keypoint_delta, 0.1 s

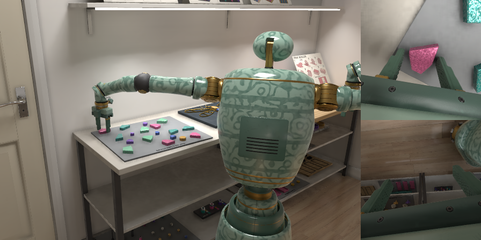R 840 485 1557, 0 100 0, -70 0 -71, 110. L -406 609 1626, 0 100 0, 83 0 -56, 59. Base. Camera 638, 0 32 95, 100 0 0

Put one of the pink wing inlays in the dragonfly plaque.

R500500500 L500499501485500509515501489
